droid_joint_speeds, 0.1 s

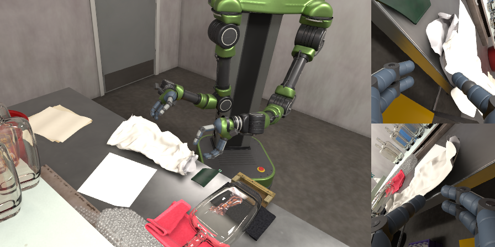R joints 75 -14 129 99 -75 65, 380 -534 810, 88 -41 -23, -45 -61 -65, 20, tips 0 -19 145, 12 19 146, -12 19 146. L joints -41 34 73 76 -43 86, 584 -377 785, 38 -76 -53, -25 -64 73, 50, tips 0 34 145, 12 -33 147, -12 -33 146. Torso joints 335. Camera 1350 -570 1403, -83 13 -55, 11 99 7

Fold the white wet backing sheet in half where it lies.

[-0.30, -0.24, -0.02, 0.27, 0.58, 0.07, 0.83, 0.000, 0.000, 0.000, 0.000, 0.000, 0.000, 0.000, 0.000, 0.000, -0.06, -0.09, 0.14, -0.22, 0.45, 0.70, 0.60, 0.000, 0.000, 0.000, 0.000, 0.000, 0.000, 0.000, 0.000, 0.000, 0.000]
